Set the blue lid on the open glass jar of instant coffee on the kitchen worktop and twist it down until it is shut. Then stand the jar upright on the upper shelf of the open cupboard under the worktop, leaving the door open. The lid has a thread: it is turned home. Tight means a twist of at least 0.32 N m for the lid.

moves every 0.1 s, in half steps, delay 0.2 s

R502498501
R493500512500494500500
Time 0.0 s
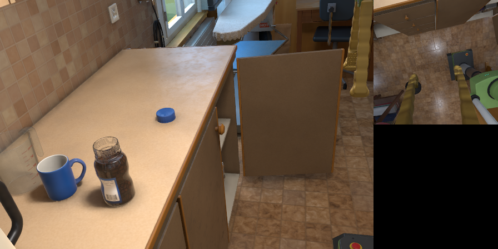C530 R559571389500600499527501596096e673472469

R478504531500484500500
R459508557500474500500
R442510580502464501500
R432510593502458501500
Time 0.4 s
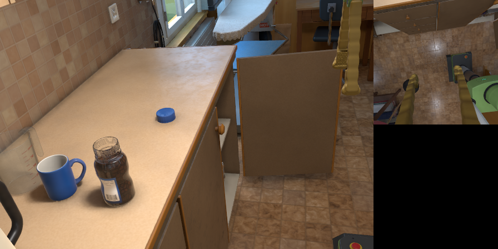C530 R555572394500600499519501598096e673472469

R429510598502456501500
R428514599502454501500
R425516600502454501500
R426520598502454501500
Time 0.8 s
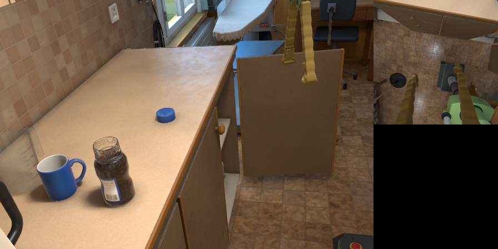C530 R539575415501600499487501599096e669472469

R429526598503452504500
R430532596503452504500
R430538596503454502500
R429546593503454502500
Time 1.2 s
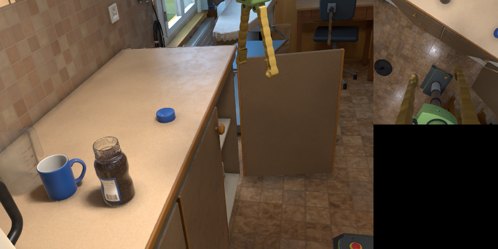C530 R523580437500600499452501588096e660473468

R431550590502454501500
R435556587502454501500
R433562586503454502500
R436562586503454502500
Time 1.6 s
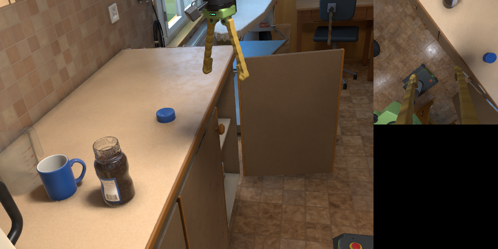C530 R507591458501600499425501566096e645476469

R436562586502454501500
R436564586501454503500
R437564584501454503500
R437562584502454501500
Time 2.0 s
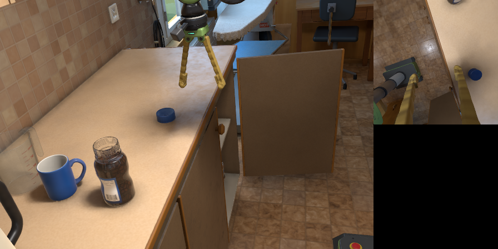C530 R493606477501600499406501535096e627483473

R434562585502454501500
R437560584502456501500
R442558580501458503500
R451550567501464503500
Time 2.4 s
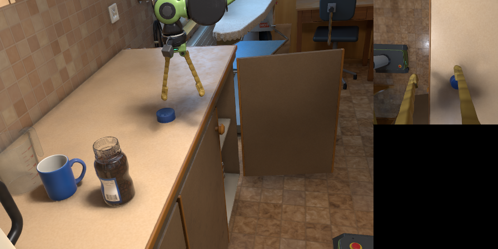C530 R478620496501600499400501500096e609493480

R463536550502472501500
R480520528502482501500
R494506510
hold
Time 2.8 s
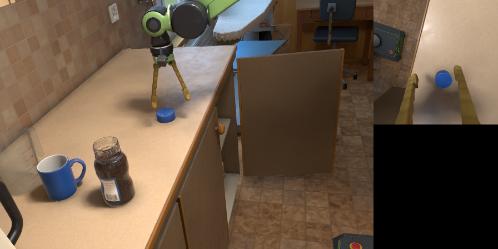C530 R468631510501600499403501475096e596503487

R501496498
hold
hold
R503496499
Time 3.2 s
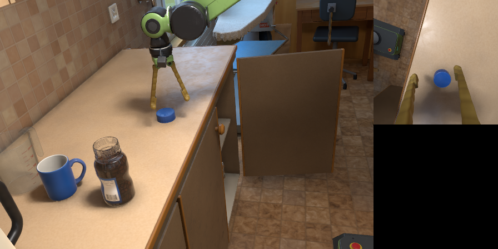C530 R468631511500600500404500474096e595504488

R504494497
hold
hold
hold
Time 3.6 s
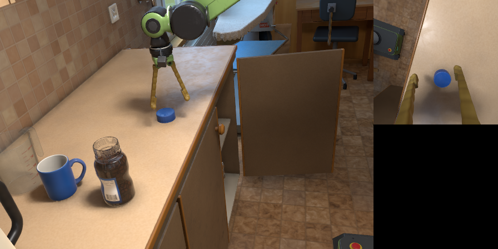C530 R468631510500600500403500474096e596504487

R491512516500500500488
R480528535
R471546548
R471554548
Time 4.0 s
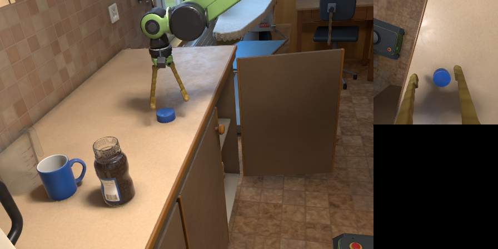C530 R466633513500600500403500474096e595505488

R481554533
R491544516
R499522502
R502506501
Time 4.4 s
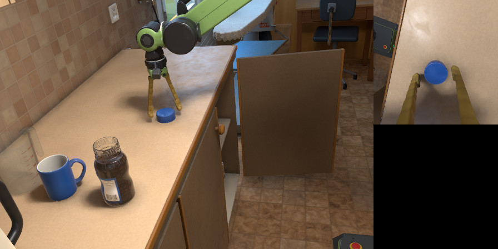C530 R461645522501600499403500474084e586515493

hold
R501496498502500501468
hold
hold
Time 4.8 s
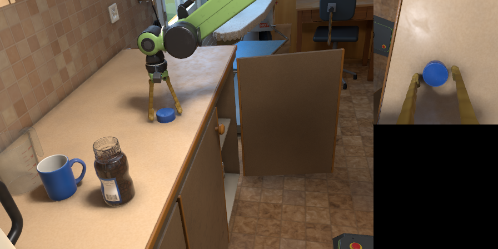C530 R461647522500600500403500474084e585516494

hold
hold
hold
hold
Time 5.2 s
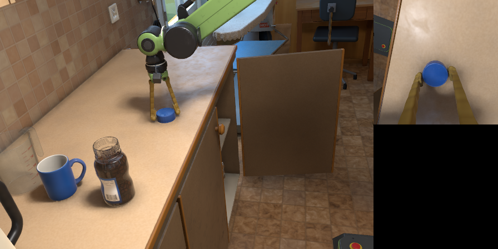C530 R461647522500600500403500474066e585516494

hold
hold
hold
R502482488500492500500
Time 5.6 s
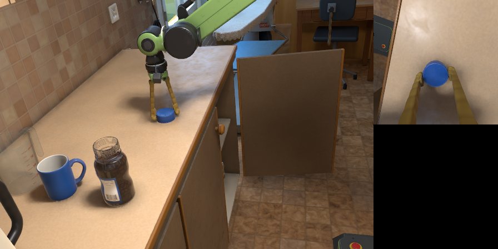C530 R461647522500600500403500474065e585516494

R501466473500484500500
R498450458500476500500
R497438448499468502500
R498432439499466502500
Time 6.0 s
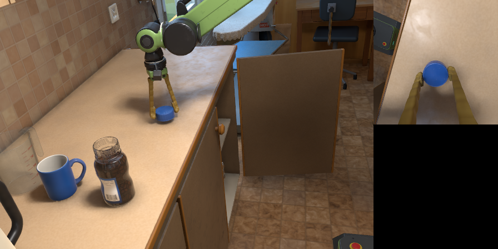C530 R461643518500600500406500466065e586514492

R499432433500464500500
R496438429500464500500
R496440422500464500500
R495444415497464501500
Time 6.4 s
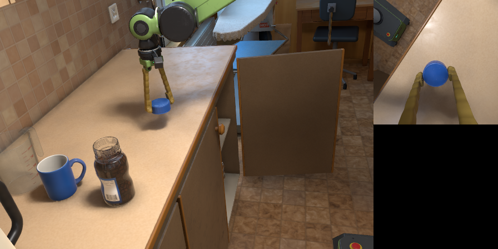C530 R459628504500600501419500442065e591508486

R494450409497464501500
R496456406500466500500
R496462401500466500500
R495466399499468502500
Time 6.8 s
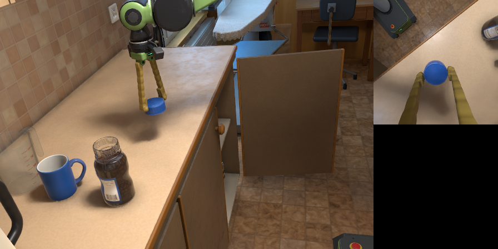C530 R458617485500600500438500422063e594504478

R495470399497468501500
R493470398498468499500
R493472398500470500500
R495472399499470502500
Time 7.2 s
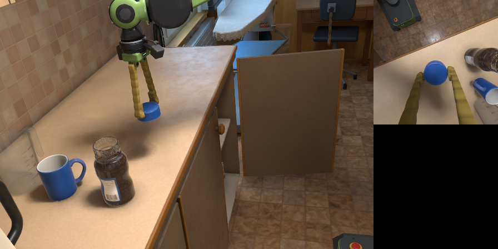C530 R456610462500600500460500408063e595504469

R495472399497470501500
R494472400497470501500
R496474406500472500500
R500478427500478500500
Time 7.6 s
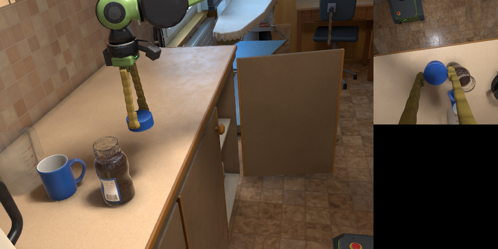C530 R454604440500600500483500402063e594506460

R498486451497484501500
R500492475497492501500
hold
hold
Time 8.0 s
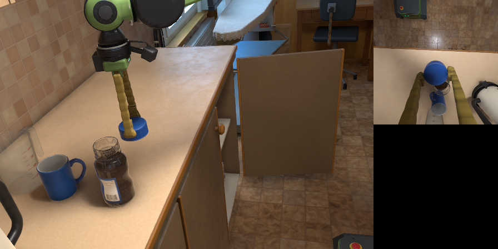C530 R452601425500600500498500400063e592508454

hold
R479498500
R457496499
R436498499500502500500
